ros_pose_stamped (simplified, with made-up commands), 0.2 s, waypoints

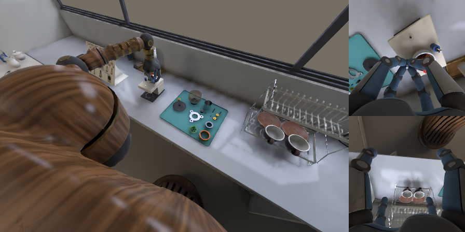R 365 -469 1303, 0 0 -100, 61 79 0, 195, tips 0 -110 179, 109 0 179, 0 109 179, -109 0 179. L 626 618 1059, 0 0 -100, -31 95 0, 11, tips 0 15 179, 15 0 178, 0 -16 178, -16 0 178. Base. Camera 93 42 1655, 47 33 -82, 57 -82 0
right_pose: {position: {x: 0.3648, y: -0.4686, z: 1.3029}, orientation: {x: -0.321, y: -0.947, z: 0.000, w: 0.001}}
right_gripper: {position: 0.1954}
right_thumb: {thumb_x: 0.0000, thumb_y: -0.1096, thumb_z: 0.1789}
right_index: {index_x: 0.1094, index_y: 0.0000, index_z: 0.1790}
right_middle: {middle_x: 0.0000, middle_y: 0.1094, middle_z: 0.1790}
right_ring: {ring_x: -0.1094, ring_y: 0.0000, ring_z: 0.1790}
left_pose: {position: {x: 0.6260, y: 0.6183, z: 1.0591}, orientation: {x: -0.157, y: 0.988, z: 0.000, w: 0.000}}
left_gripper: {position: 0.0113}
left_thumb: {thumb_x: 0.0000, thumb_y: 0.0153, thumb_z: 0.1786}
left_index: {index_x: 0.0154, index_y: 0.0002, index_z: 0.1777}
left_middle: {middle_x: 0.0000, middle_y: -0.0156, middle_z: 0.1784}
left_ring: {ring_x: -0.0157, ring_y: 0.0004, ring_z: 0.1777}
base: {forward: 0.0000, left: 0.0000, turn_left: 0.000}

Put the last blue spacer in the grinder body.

right_pose: {position: {x: 0.3647, y: -0.4684, z: 1.3030}, orientation: {x: -0.321, y: -0.947, z: 0.000, w: 0.001}}
left_pose: {position: {x: 0.6263, y: 0.6182, z: 1.0541}, orientation: {x: -0.157, y: 0.988, z: 0.000, w: 0.001}}
left_gripper: {position: 0.0000}
left_thumb: {thumb_x: 0.0000, thumb_y: 0.0052, thumb_z: 0.1731}
left_index: {index_x: 0.0026, index_y: 0.0007, index_z: 0.1701}
left_middle: {middle_x: 0.0006, middle_y: -0.0016, middle_z: 0.1704}
left_ring: {ring_x: -0.0036, ring_y: -0.0002, ring_z: 0.1707}
